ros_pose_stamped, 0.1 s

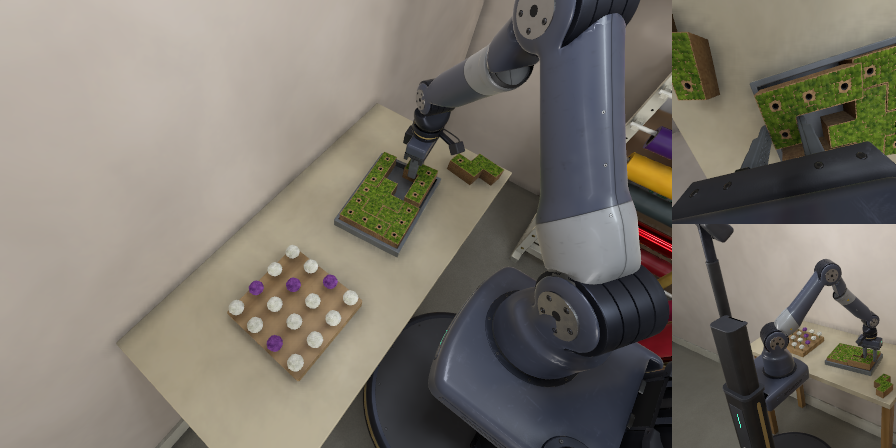R 448 -261 61, 0 0 -100, -14 99 0, 38. Base. Camera 228 332 770, 33 -40 -86, -78 -63 -1
pose: {position: {x: 0.4484, y: -0.2610, z: 0.0608}, orientation: {x: -0.069, y: 0.998, z: 0.000, w: 0.002}}
gripper: {position: 0.0379}
base: {forward: 0.0000, left: 0.0000, turn_left: 0.000}

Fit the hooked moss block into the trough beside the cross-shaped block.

pose: {position: {x: 0.4472, y: -0.2618, z: 0.0562}, orientation: {x: -0.069, y: 0.998, z: 0.001, w: 0.001}}
gripper: {position: 0.0279}
